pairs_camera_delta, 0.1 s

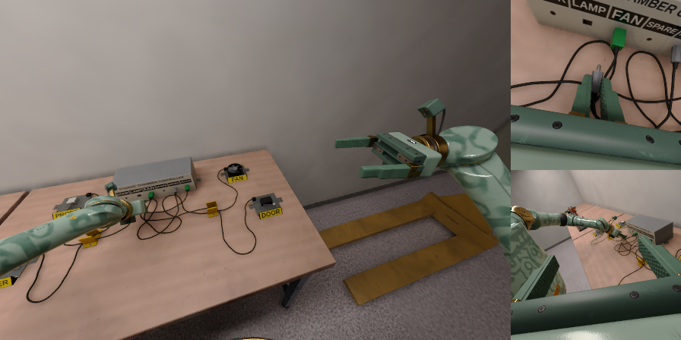R 200 -30 351, -100 5 6, 2 -54 84, 110. L -451 155 668, -17 19 97, 96 -20 21, 13. Base. Camera 615, 0 -75 -67

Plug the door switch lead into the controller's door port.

R: position x=+0 y=+0 z=+0 | L: position x=-50 y=+0 z=+2 rotation rx=-3.2 ry=+0.4 rz=-0.4 grip=-13 | base forward=+0 left=+0 turn_left=+0.0
